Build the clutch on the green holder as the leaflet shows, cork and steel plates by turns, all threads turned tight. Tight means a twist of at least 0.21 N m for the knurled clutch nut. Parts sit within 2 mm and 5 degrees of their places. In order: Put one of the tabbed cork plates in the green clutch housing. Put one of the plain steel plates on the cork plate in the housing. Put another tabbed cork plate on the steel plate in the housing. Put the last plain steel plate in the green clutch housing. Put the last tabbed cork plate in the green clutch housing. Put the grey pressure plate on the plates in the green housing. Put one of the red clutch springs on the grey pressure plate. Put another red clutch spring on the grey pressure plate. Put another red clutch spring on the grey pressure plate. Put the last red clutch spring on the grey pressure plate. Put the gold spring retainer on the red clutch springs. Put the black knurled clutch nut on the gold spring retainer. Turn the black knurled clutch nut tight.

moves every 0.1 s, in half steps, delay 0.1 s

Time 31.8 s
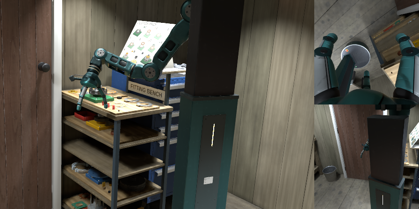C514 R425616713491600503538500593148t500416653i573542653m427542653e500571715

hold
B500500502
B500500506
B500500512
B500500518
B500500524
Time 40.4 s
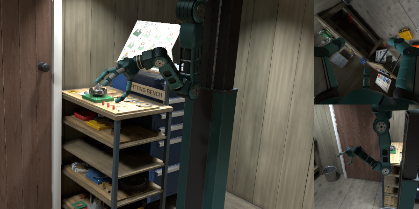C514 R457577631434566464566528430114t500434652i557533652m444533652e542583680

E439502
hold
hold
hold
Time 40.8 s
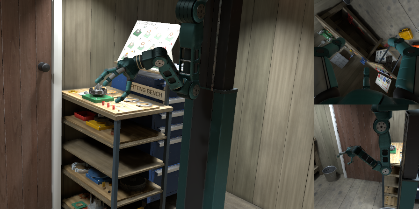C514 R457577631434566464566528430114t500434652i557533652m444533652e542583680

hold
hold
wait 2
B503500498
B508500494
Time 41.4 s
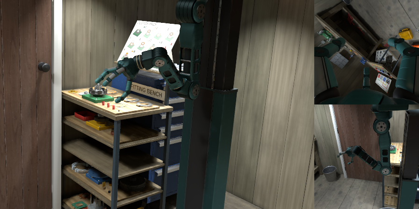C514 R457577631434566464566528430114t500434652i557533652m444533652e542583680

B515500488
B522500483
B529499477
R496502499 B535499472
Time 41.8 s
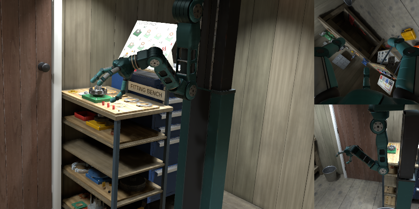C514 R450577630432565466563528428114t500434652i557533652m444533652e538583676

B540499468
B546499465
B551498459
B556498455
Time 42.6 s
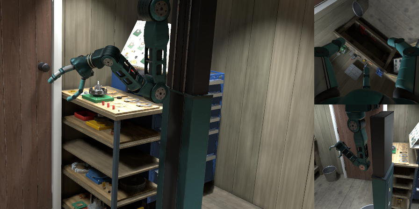C514 R406577628426566483544528415114t500434652i557533652m444533652e504583654

B574496443
B575496443
B576496441
B577496440
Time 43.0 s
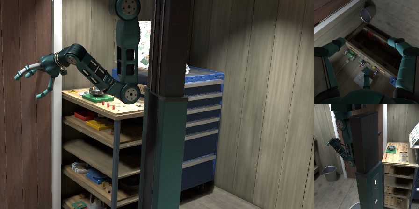C514 R374577633425566496530528409114t500434652i557533652m444533652e476583643

B578495439
B577495439
B575496442
B573496444
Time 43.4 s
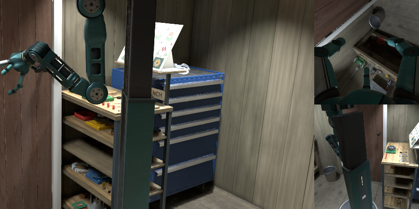C514 R343577645425566509513528405114t500434652i557533652m444533652e445583636

B571496444
B569496446
B565496450
B561497453
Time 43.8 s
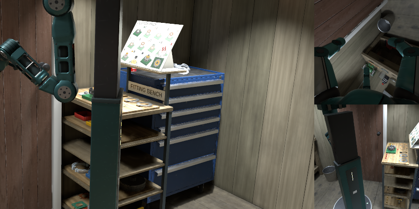C514 R317577659428566521498528404114t500434652i557533652m444533652e415583634

B557497457
B552497461
B546498464
B541498470
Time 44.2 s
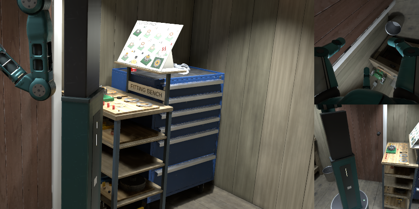C514 R297577674431566530485528405114t500434652i557533652m444533652e391583636

B535498474
B529499479
B523499485
R504498497 B516499490
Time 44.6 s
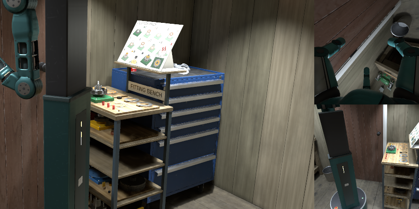C514 R287577684433566535478528407114t500434652i557533652m444533652e376583640

B509499494
B503499497
B502499494
B503499489
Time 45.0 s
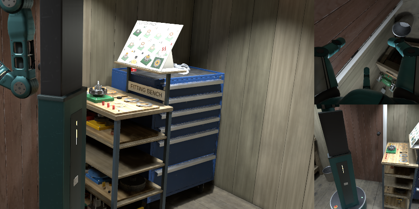C514 R284577686434566536477528407114t500434652i557533652m444533652e372583641

B506499483
B508499478
B511499474
R499500502 B514499470
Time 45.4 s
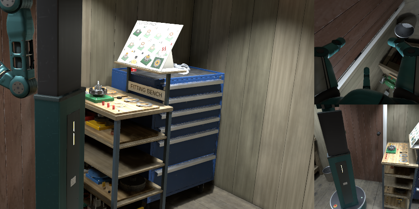C514 R285577692436566540472528408114t500434652i557533652m444533652e370583642

B516499465
B518499460
B520499456
B522498451
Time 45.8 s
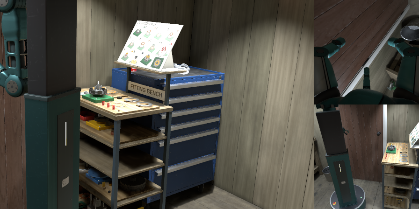C514 R285577705441566547462528412114t500434652i557533652m444533652e364583645

B523498447
B525498443
B527498441
B529498437
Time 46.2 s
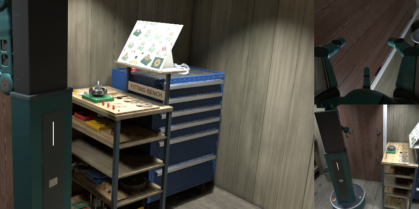C514 R288577723450566556447528420114t500434652i557533652m444533652e356583651

B530498434
B532498430
R501500502 B533498427
B534498423
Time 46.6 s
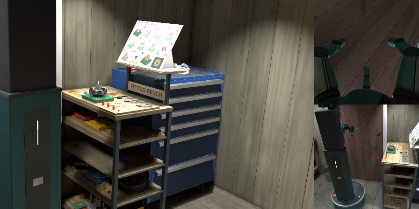C514 R295577746462566565432528433114t500434652i557533652m444533652e347583660

B534497420
B536497417
B537497416
B537497416
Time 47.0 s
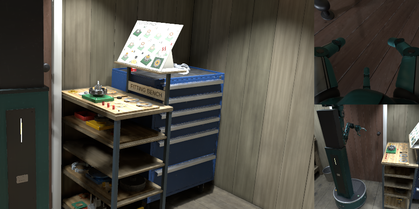C514 R310577769479566573417528451114t500434652i557533652m444533652e340583673

B537497413
B537497413
B538497413
B538497412
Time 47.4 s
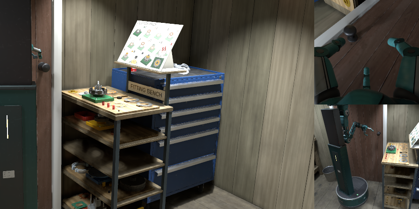C514 R331577789499566575408528474114t500434652i557533652m444533652e336583689

B538497412
B537497413
B537497414
B536497416
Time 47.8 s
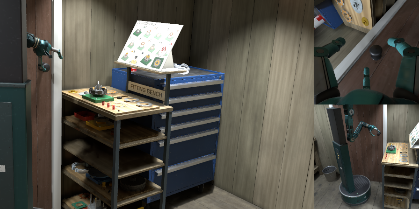C514 R357577803518566573404528498114t500434652i557533652m444533652e335583705

B535497418
B534497420
B533497423
B532497426
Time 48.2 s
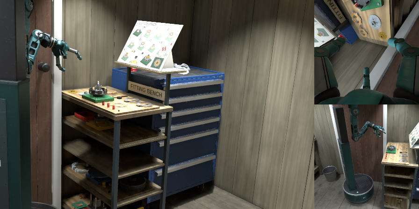C514 R383577809535566567407528522114t500434652i557533652m444533652e339583720

B531497429
B529497433
B527497438
B526498442
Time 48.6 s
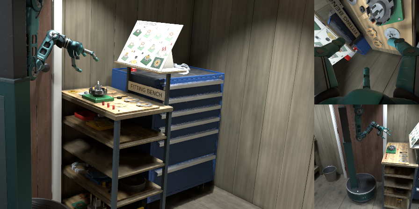C514 R408577809549566558413528541114t500434652i557533652m444533652e345583732

R499500498 B524498448
B522498451
B520498455
B519498460
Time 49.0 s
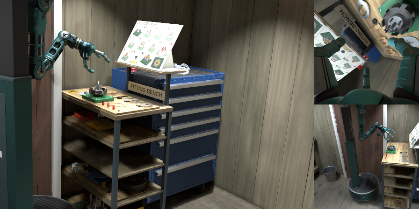C514 R426577806557566549421528555114t500434652i557533652m444533652e351583740

B516499466
B514499470
B511499474
B509499478
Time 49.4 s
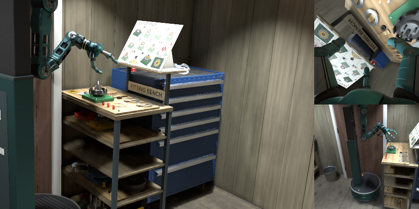C514 R437577803562566542427528563114t500434652i557533652m444533652e357583745

R498500501 B507499484
B505499488
B502499493
hold
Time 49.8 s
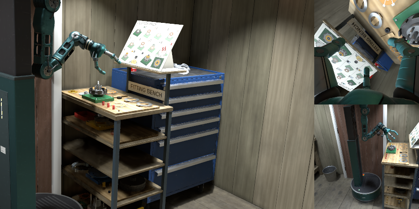C514 R441577801564566540430528566114t500434652i557533652m444533652e359583747

hold
hold
hold
hold
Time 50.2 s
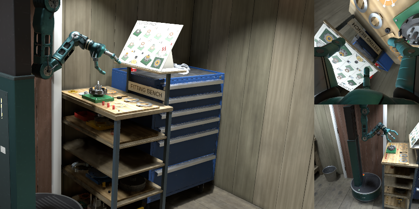C514 R441577801564566540430528566114t500434652i557533652m444533652e359583747

hold
hold
hold
R496516522494496508500 B500500500
R494536548486494515500
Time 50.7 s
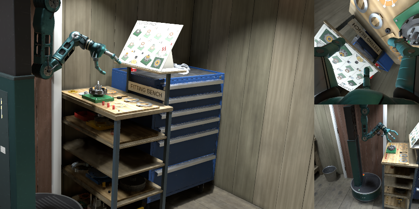C514 R442577801564566540430528566114t500434652i557533652m444533652e359583747

R495552571481490521500
R493560580480490526500
R490564586478488527500
R490566586477488528500
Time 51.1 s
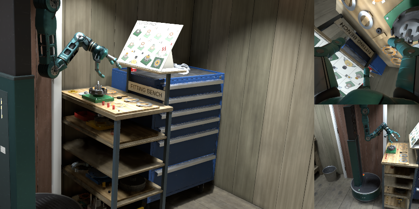C514 R440587813552578535423525559114t500434652i557533652m444533652e366583757

R488564584477488528500
R488564584477488528500
R490564586477486528500
R491566587478488527500
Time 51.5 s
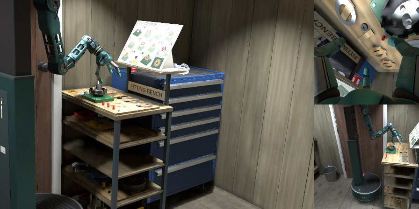C514 R437601831533591524414518548114t500434652i557533652m444533652e375580773

R491564584478488527500
R491562582480488526500
R492556573480490523500
R493548562484492519500
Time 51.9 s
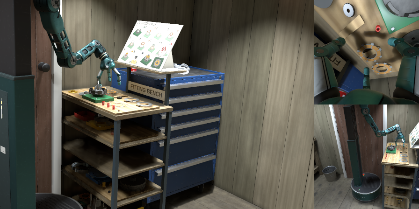C514 R435615848513599510408508538114t500434652i557533652m444533652e382572791

R494536545489494515500
R495526531494494511500
R497514518495496507500
R498506507
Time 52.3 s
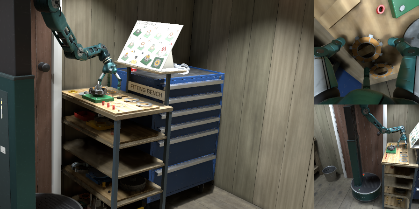C514 R433623858501600501406501533114t500434652i557533652m444533652e388562804

hold
hold
R500500500
hold
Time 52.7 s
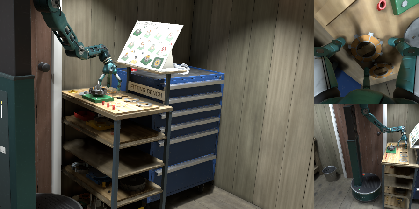C514 R433624859500600500405500532114t500434652i557533652m444533652e388560805

R500502500
R498510501
R496518501
R496524501
R497526500
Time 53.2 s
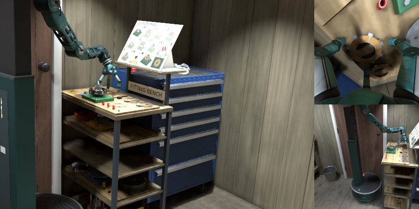C514 R432626859500600500405500533114t500434652i557533652m444533652e388560805

R500518500
R500510500
R503502500
hold
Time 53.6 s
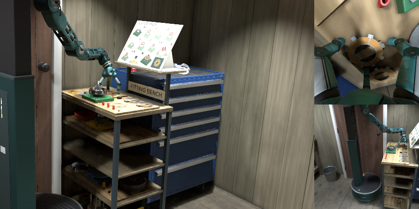C514 R432630859500600500405500532114t500434652i557533652m444533652e388560806

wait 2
Rt500507500i495497500m505497500
hold
Ri495497500m505497500
R500500500t500501500i495497500m505497500
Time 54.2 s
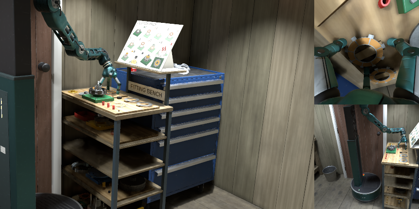C514 R433630859500600500405500533106t500440652i554531652m447531652e389559806

Ri495497500m505497500
Rt500501500i495497500m505497500
Rt500503500i495497500m505497500
Rt500504500i495497500m505497500
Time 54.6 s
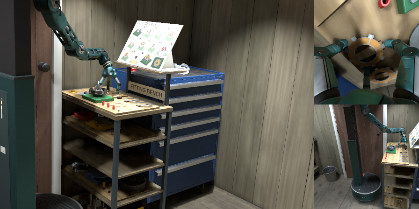C514 R433630859500600500405500533098t500441652i549528652m452528652e389560806

Rt500504500i500500501m500500501
Rt500499500i498499500m502499500
Rt500507500i488493499m512493499
Rt500515499i477487496m523487496
Rt500522498i472484494m528484494
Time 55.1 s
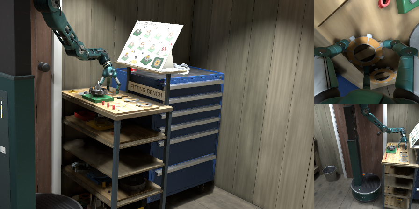C514 R433630859500600500405500533091t500444652i546527652m455526652e389560806

hold
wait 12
R498482491500496500500
R496460480500490500500
R493444458500480500500
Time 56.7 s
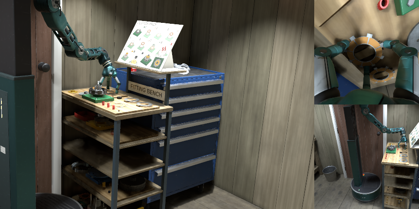C514 R432627858500600500405500531090t500445653i546527652m455526652e388561805

R487438440500472500500
R484434424500468500500
R484430421500466500500
R484428421498464501500
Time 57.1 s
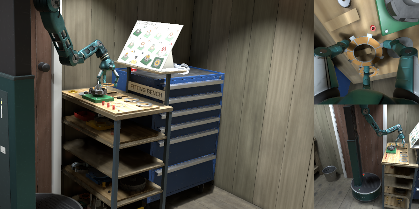C514 R430614846500600501401500512090t500445653i546527652m455526652e383571792

R484430421497462500500
R486436417497460500500
R484446411498460501500
R482468409498460501500
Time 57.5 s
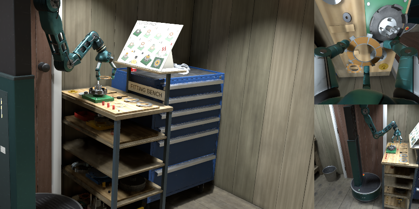C514 R426600829500600500401501484090t500445653i546527652m455526652e380577779

R483494414500460500500
R485520428498466501500
R489538448498476501500
R495544473500488500500
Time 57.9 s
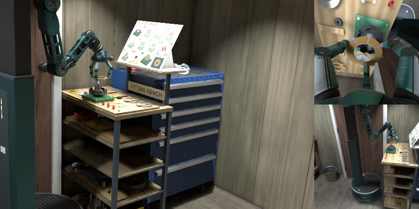C514 R423600812500600500409500460090t500445653i546527652m455526652e374581765

R499538490500496500500
R500524497
R500512500
hold
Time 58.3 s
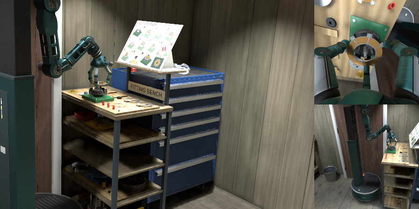C514 R422607810500600500410500456090t500445653i546527652m455526652e369582759

hold
hold
R497508500
R494518500500502500500
R496526498
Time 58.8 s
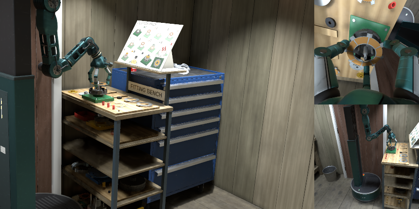C514 R422609810500600500410500457090t500445653i546527652m455526652e369582759

R499526498
R499518498
R500510500
hold
